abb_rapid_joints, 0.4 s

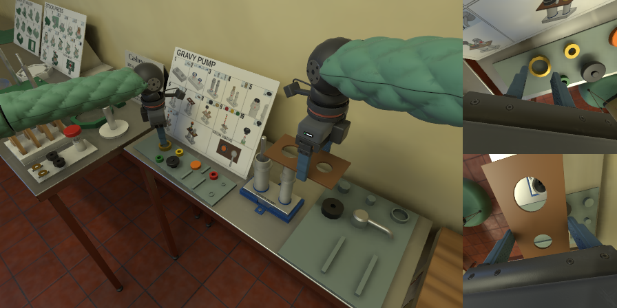R joints -39 127 31 102 115 -72 -29, 753 -457 223, 0 -1 -100, 86 -51 0, 90. L joints 86 13 -90 60 87 -87 -19, 986 -7 58, 0 0 -100, -91 -42 0, 40. Torso joints 587. Base. Camera 310 -367 637, 72 14 -68, 16 -99 -3
T_ROB_R: MoveAbsJ [-38.8,127.0,31.0,102.5,115.0,-71.6,-28.9], vmax, fine, tool0;
T_ROB_R: g_MoveTo 89.5;
T_ROB_L: MoveAbsJ [86.4,13.4,-90.3,59.7,87.1,-86.7,-18.9], vmax, fine, tool0;
T_ROB_L: g_MoveTo 40.2;
Set_torso [586.8];
Set_base [0.0,0.0,0.0];

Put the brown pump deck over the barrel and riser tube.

T_ROB_R: MoveAbsJ [-44.3,134.6,35.1,96.9,119.1,-70.1,-27.4], vmax, fine, tool0;
T_ROB_R: g_MoveTo 81.6;
T_ROB_L: MoveAbsJ [86.5,13.4,-90.4,59.9,87.1,-86.7,-18.8], vmax, fine, tool0;
Set_base [0.0,0.1,0.0];
